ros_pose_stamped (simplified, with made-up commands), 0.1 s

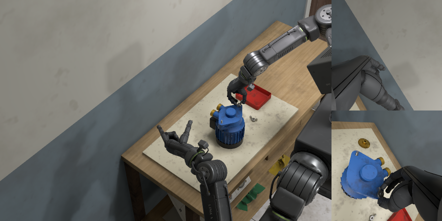R 477 -200 178, -26 -6 -96, 93 24 -26, 18, tips 13 24 104, 20 54 105, 5 55 105, -8 34 55, -18 33 50. L 484 206 423, 60 -79 8, -79 -59 16, 60, tips 13 11 103, 13 -87 104, 5 -37 62, -9 -34 56, -18 -33 50. Base. Camera -163 1045 1623, 43 -53 -73, -82 -58 -6
right_pose: {position: {x: 0.4765, y: -0.1998, z: 0.1782}, orientation: {x: -0.608, y: -0.783, z: 0.105, w: 0.082}}
right_gripper: {position: 0.0176}
right_thumb: {thumb_x: 0.0127, thumb_y: 0.0242, thumb_z: 0.1040}
right_index: {index_x: 0.0202, index_y: 0.0540, index_z: 0.1051}
right_middle: {middle_x: 0.0052, middle_y: 0.0548, middle_z: 0.1055}
right_ring: {ring_x: -0.0082, ring_y: 0.0342, ring_z: 0.0554}
right_little: {little_x: -0.0180, little_y: 0.0326, little_z: 0.0497}
left_pose: {position: {x: 0.4843, y: 0.2055, z: 0.4235}, orientation: {x: 0.630, y: -0.253, z: 0.630, w: 0.377}}
left_gripper: {position: 0.0600}
left_thumb: {thumb_x: 0.0127, thumb_y: 0.0106, thumb_z: 0.1032}
left_index: {index_x: 0.0126, index_y: -0.0873, index_z: 0.1044}
left_middle: {middle_x: 0.0048, middle_y: -0.0368, middle_z: 0.0621}
left_ring: {ring_x: -0.0085, ring_y: -0.0337, ring_z: 0.0559}
left_little: {little_x: -0.0175, little_y: -0.0326, little_z: 0.0504}
base: {forward: 0.0000, left: 0.0000, turn_left: 0.000}

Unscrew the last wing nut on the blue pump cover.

right_pose: {position: {x: 0.4772, y: -0.1995, z: 0.1739}, orientation: {x: -0.494, y: -0.859, z: 0.116, w: 0.067}}
right_thumb: {thumb_x: 0.0126, thumb_y: 0.0242, thumb_z: 0.1040}
right_index: {index_x: 0.0201, index_y: 0.0533, index_z: 0.1051}
right_middle: {middle_x: 0.0052, middle_y: 0.0545, middle_z: 0.1055}
right_ring: {ring_x: -0.0082, ring_y: 0.0342, ring_z: 0.0549}
right_little: {little_x: -0.0175, little_y: 0.0326, little_z: 0.0496}
left_pose: {position: {x: 0.4840, y: 0.2055, z: 0.4236}, orientation: {x: 0.629, y: -0.253, z: 0.631, w: 0.377}}
left_thumb: {thumb_x: 0.0126, thumb_y: 0.0103, thumb_z: 0.1033}
left_index: {index_x: 0.0124, index_y: -0.0890, index_z: 0.1042}
left_middle: {middle_x: 0.0048, middle_y: -0.0368, middle_z: 0.0620}
left_ring: {ring_x: -0.0086, ring_y: -0.0335, ring_z: 0.0559}
left_little: {little_x: -0.0172, little_y: -0.0326, little_z: 0.0504}
base: {forward: 0.0001, left: 0.0000, turn_left: 0.000}
